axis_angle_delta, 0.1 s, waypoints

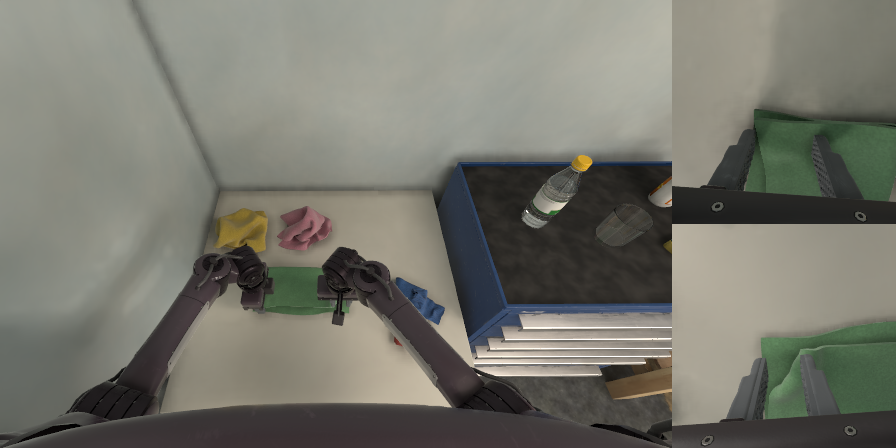R 438 -12 857, 4 0 -100, 1 100 0, 28. L 458 202 820, 2 1 -100, 100 -1 2, 49. Base. Head 0 54. Camera 128 1 1643, 58 0 -81, 0 -100 0

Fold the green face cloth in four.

right position: 0.0 -0.1 0.0; rotation: 0.09 -0.99 0.06 0.6
left position: 0.1 -0.1 -0.1; rotation: -0.09 -0.67 0.73 0.7; gripper: 4.3
base: 0.0 0.1 0.0
head: 0.4 -0.1
